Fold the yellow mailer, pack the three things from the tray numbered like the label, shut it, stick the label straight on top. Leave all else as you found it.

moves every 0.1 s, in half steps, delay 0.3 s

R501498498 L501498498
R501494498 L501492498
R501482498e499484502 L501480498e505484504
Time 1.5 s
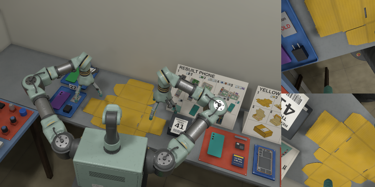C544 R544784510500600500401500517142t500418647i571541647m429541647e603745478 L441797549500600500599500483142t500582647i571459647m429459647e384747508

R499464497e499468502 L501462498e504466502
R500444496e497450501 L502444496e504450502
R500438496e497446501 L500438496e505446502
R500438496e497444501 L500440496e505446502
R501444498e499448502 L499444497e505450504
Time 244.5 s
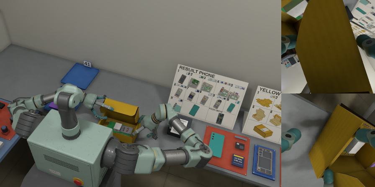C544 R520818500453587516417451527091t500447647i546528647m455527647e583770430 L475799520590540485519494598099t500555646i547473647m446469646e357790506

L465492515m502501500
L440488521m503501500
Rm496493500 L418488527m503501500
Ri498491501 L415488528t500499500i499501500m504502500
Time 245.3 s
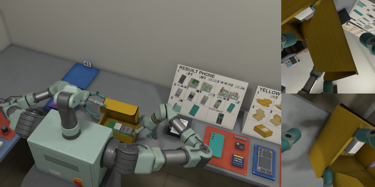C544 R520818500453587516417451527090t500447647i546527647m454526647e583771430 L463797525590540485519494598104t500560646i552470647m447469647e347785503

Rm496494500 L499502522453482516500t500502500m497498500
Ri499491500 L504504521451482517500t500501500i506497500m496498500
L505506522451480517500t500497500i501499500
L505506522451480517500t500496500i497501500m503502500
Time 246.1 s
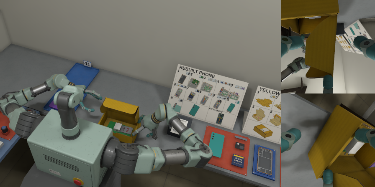C544 R520818500453587515417451527090t500447647i546527646m454526646e583771430 L456798533587546481500537593084t500550646i543475646m457475646e347780506

L507506523451480517500t500497500i500500501m500500501
L505506522453482516500t500495499i494504499m506503499
L504502515466486511500t500500501i502499501m498499501
Li502499500m498499500
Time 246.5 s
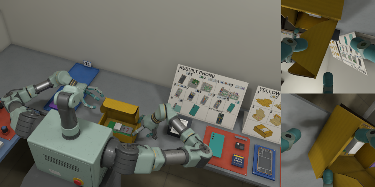C544 R520818500453587515417451527090t500447647i546527646m454526646e583771430 L457799537584549476486562578070t500545646i537479646m463479646e352779510

Rm496495501
hold
hold
hold
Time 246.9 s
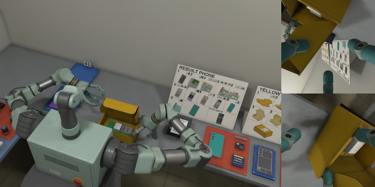C544 R520818500453587515417451527090t500447647i546527646m454526646e583770430 L458800540583550473475575561065t500542647i535480647m465480647e355778513

hold
L500500500
L499502502
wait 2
Ri499490501
hold
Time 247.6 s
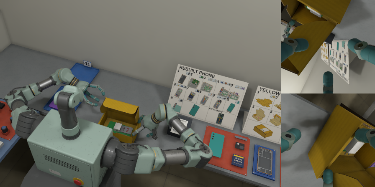C544 R520818500453587516417451527090t500447647i546527646m454526647e583771430 L458800540583550473475575561068t500542647i536479646m464479646e355778512

hold
Rm495496501 L522506490
L543514478499502502500
L563516467
L568510465
L571504475
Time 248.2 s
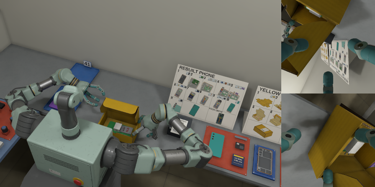C544 R520818500453587515417451527090t500447647i546527647m454526647e583770430 L459801540583550473474575561068t500542647i536479646m464479646e355779513

L570500490
Rm495496500 L567498506
L562498523
L550498535
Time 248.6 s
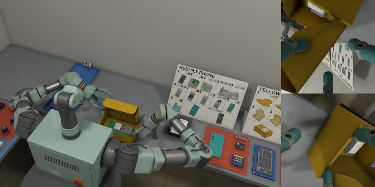C544 R520818500453587516417451527090t500447647i546527647m454526647e583770430 L471803535582550472475575561067t500542647i536480646m464479646e362782514

L540500542i499499501
L532498547
L526498545
Ri500490500 L518498532i496501500
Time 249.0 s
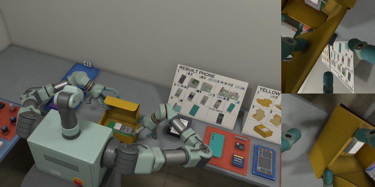C544 R520818500453587515417451527090t500447647i546527647m454526647e583770430 L480803538582550472475575561068t500542647i538479646m464479646e372783518

hold
Li494502499
hold
Rm495496501 L500498500i493503499
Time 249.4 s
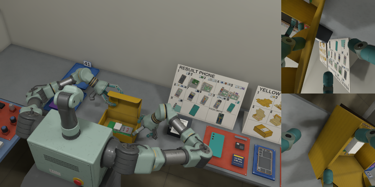C544 R520818500453587515417451527090t500447647i546527647m454526646e583770430 L484803545582550472475575561070t500542647i540477647m464479646e379781521

Lt500498499i498501499m502501500
L499498497t500495499i494503499m505503499
L498498495t500490498i488507498m511507498
L496498489t500484496i478512494m519511494
Ri500490501 L496498489t500486496i477513493m518510494
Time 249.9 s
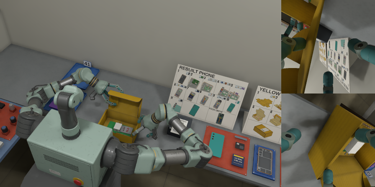C544 R520818500453587516417451527090t500447647i546527646m454526647e583771430 L485803546582550472475575561069t500541647i539478647m464479646e380781522

L495498491t500491497
L495498491t500507504i504498503m492495505
L494498493t500508504i504498503m488493506
Rm494496500 L495500491t500504503i505497503m492495505
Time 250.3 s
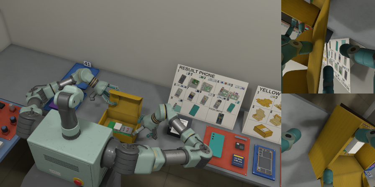C544 R520818500453587516417451527090t500447647i546527646m454526647e583771430 L484803544582550472475575561036t500526643i527485644m481489642e379781521

L498500490t500498500i496503499m503502500
Rm495496500 L497500488t500493498i488507496m511507496
L497498488t500487495i480513492m519511491
L496500489t500487495i480512491m517510491
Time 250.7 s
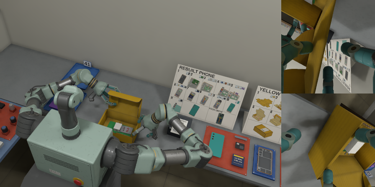C544 R520818500453587515417451527091t500447647i546527647m454527647e583771430 L484803543582550472475575561046t500530646i529483647m475485646e377782521

L495498491t500487494i480512489m515509491
Rm496495501 L495498491t500496498i488508494m505503498
L495498491t500498499i487508493m505501499
Rm497495501 L495498491t500502501i490506495m501498501
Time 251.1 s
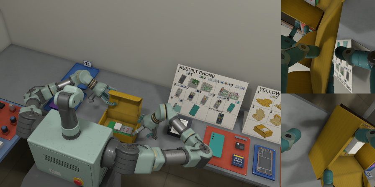C544 R520818500453587515417451527091t500447647i546527647m453527646e583771430 L483803541582550472475575561016t500518642i518489643m491495639e376782520

Ri500489500m497495500 L494498489t500499500i488508493m505500498
L494498489t500499500i490507494m504499498
L494498489t500498499i489507493m506500497
L494500489t500499500i491506494m504499498
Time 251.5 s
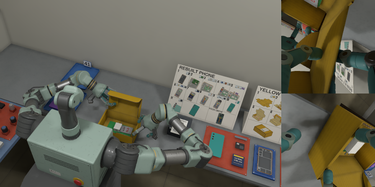C544 R520818500453587515417451527091t500447647i546527647m453527647e583771430 L483803539582550472474575561008t500513640i514491642m494499638e375782519

L494500489t500499499i490507493m506500497
L494500489t500501500i492506495m505499498
Rm498495501 L496500489t500499499i490507494m507500497
L495500491t500497498i488508492m509501495
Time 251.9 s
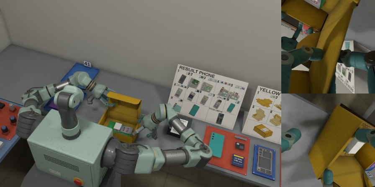C544 R520818500453587515417451527091t500447647i546527646m453527646e583771430 L482803537582550472474575561007t500512640i513492641m493500638e373783519

Rm498494501 L496500494t500490497i482511490m515505493
hold
Lt500490497i482511489m515505492
Lt500488495i480513487m517506490
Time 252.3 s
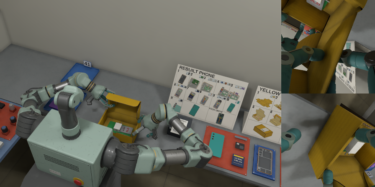C544 R520818500453587515417451527091t500447647i546527646m453527646e583771430 L481803535582550472474575561006t500512639i512492641m493500638e372783518

Rm498494500 Lt500488494i479514486m518506489
Ri499489501 Lt500488495i480513488m518506490
Rm499495500 L503500499t500491495i483512489m515504491
Lt500494497i488509493m511503494
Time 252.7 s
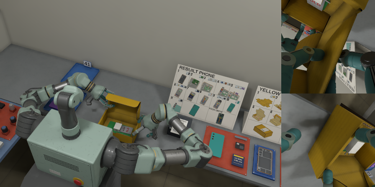C544 R520818500453587516417451527091t500447647i546527646m453527647e583771430 L481803535582550472474575561004t500510642i511492642m494500640e372783518

L502500496t500498499i495503498m504501498
L501500494t500500499i500500499m500500499
L499500493t500502499i501500499m499499499
L499500493t500500499i499501499m501501499
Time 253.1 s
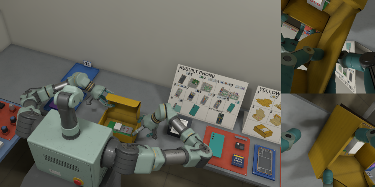C544 R520818500453587515417451527091t500447647i546526646m453527646e583771430 L481803535582550472475575561004t500510642i512492644m494500641e372783518

Rm499494501 L497498492t500501500i500501500m499500500
L497498492t500505501i504498500m495497501
L493498492t500512503i509496502m487490504
Ri498489501 L489498495t500513504i510496502m486488505
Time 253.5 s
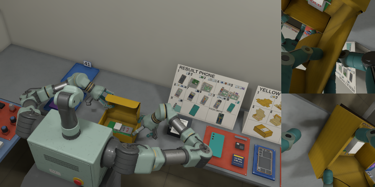C544 R520818500453587515417451527091t500447647i547527647m454527646e583770430 L480803535582550472474575561008t500512642i513490644m493500641e371783518

L486498496t500516503i513494502m487490504
Rm500494501 L486498496t500509502i512494502m492494502
L485498495t500505501i512494501m494496501
L484498497t500503500i510494500m494496501
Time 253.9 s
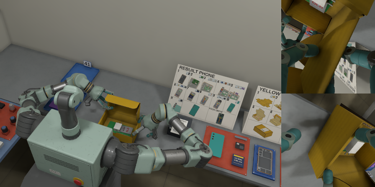C544 R520818500453587515417451527091t500447647i546527647m454527647e583770430 L479803534582550472474575561032t500525645i523487645m480490645e370783517

Ri498489500 L481498498t500503500i507496500
Rm500494500 L481500498t500505500i502498500m495496500
L476498500i497501500
L472498505t500506500i498500500m496497500
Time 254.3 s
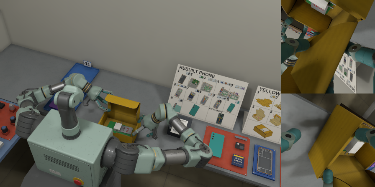C544 R520818500453587515417451527091t500447647i546527647m454527647e583770430 L476803533582550472474575561055t500533647i537479647m472485646e367783516

L468498508m497498500
L465498510t500506500i501500500m496497500
L454498519t500503500m497497500
Ri497489500 L445498526t500501500i499501499
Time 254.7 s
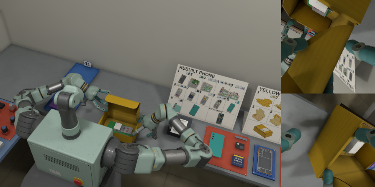C544 R520818500453587515417451527091t500447647i546527647m454527647e583771430 L472803533582550472474575561065t500539647i538478647m467481647e364783515

L455498522t500499500
Li497502499
L495498502i497501500m500501500
Lm501501500
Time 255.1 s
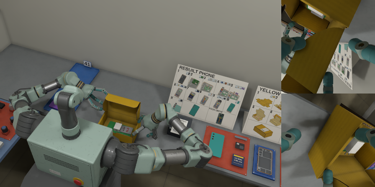C544 R520818500453587515417451527091t500447647i546526647m454527647e583771430 L466803536582550472474575561072t500543647i540477647m463479647e359781514

hold
hold
Rm501495501
L498494499506510492500t500501500i501500500m499499500
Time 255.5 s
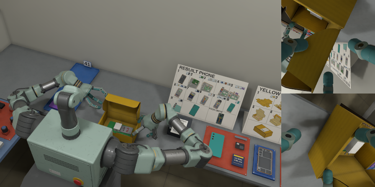C544 R520818500453587515417451527091t500447647i546526646m453526647e583771430 L463803538582550472475575561068t500542647i536479646m464479647e358780513

L496484500515526481500
Rm501495500 L491474500524542471500t500502500i502499500
L490468502529550465500t500501500
L490466502530552463500t500502500i502499500m498499500
Ri496490501m502495500 L491468500530552463500t500501500
